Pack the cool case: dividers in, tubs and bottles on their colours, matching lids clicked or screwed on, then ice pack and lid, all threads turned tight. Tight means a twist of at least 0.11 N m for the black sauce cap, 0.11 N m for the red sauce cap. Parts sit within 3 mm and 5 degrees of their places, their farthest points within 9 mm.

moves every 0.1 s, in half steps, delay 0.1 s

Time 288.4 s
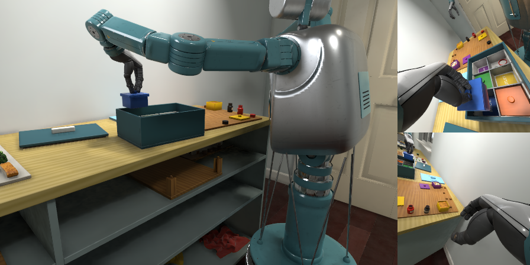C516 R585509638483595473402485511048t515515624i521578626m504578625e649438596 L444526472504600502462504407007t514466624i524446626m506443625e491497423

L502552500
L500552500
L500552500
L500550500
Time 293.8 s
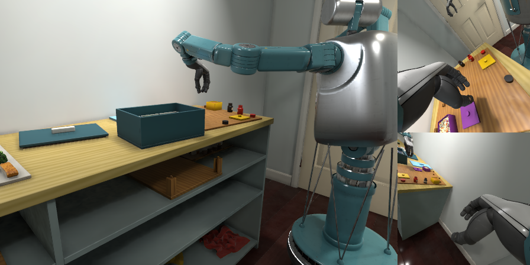C516 R678509664477595477407485533048t515515624i521578626m504578625e731438609 L503532535504600502442504419022t515472624i524435626m506434626e538499474

L558518520500486502500
L577522527500480502500
L592528533500478500500
L600530536500476500500
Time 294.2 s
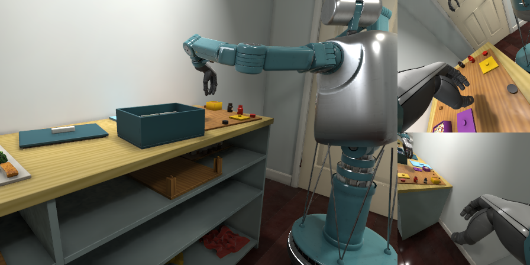C516 R679509664477595477407485533048t515515624i521578626m504578625e731438609 L514535539502600502450502413026t515474624i524433626m507433626e542498465

L605532537500474500500
L605532537502474500500
L598536534502476500500
L585540530500480500500
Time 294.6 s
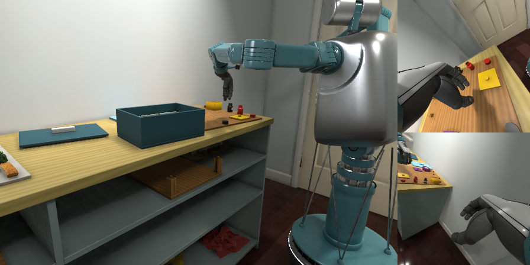C516 R679509664477595477407485533048t515515624i521578626m504578625e731438609 L532541545501600501464501407026t515474624i524433626m507432626e546495456

L564542523500484500500
L545542518502490500500
L524536509502494500500
L509528503500498500500
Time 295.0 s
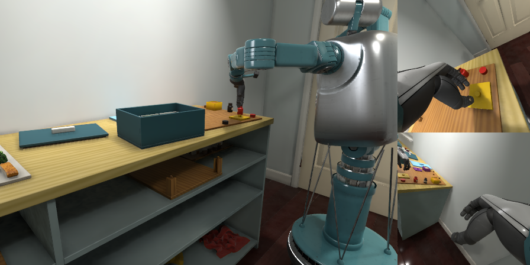C516 R679509664477595477407485533048t515515624i521578626m504578625e731438609 L549550551500600502478502403026t515474624i524433626m507432626e546496456

L502516500
hold
L500500500
hold
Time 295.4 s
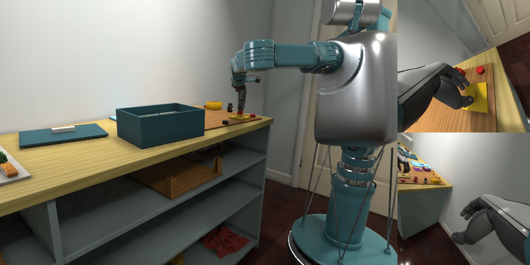C516 R679509664477595477407485533048t515515624i521578626m504578625e731438609 L551554551500600502479502402026t515474624i524433626m507432626e546497457

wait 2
L500518500
L500534500
L498536500
L498526500t500496500i500505500m500504500
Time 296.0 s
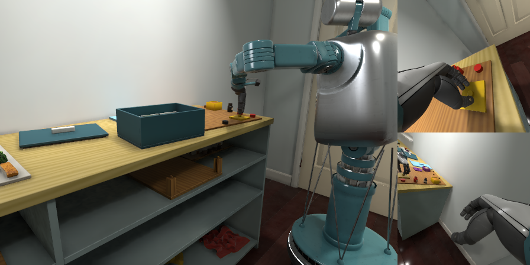C516 R679509664477595477407485533048t515515624i521578626m504578625e731438609 L551557551500600501479502402026t515474624i524433626m507432626e545497457

L500518500t500494500i500507500m500506500
L500512500i500507500m500506500
L500506500t500495500i500507499m500506499
Lt500495500i500507500m500506500
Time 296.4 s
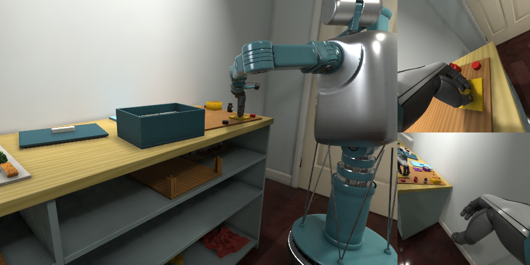C516 R679509664477595477407485533048t515515624i521578626m504578625e731438609 L550561551500600502479502402016t515470625i524440626m507438626e545498458

Lt500494500i500502500m500501500
Lt500492499
Lt500491499i499500499
L500504498t500497499i499504499m500502499
